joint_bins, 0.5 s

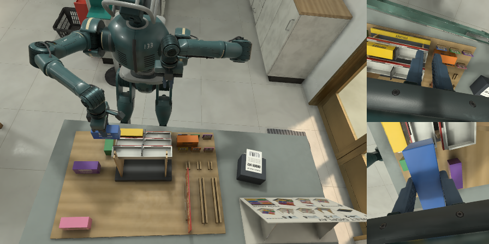R joints 114 18 -103 76 -66 91 -39, 508 -66 247, -1 0 -100, 100 9 -1, 38. L joints 132 49 -94 122 -51 99 -100, 300 168 321, -1 -1 -100, -8 100 -1, 16. Torso joints 428. Base. Camera 982 207 1086, -54 4 -84, -6 99 9

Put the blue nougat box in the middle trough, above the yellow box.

117 87 125 107 129 115 145 0 128 127 128 128 128 128 128 36 128 128 128 128
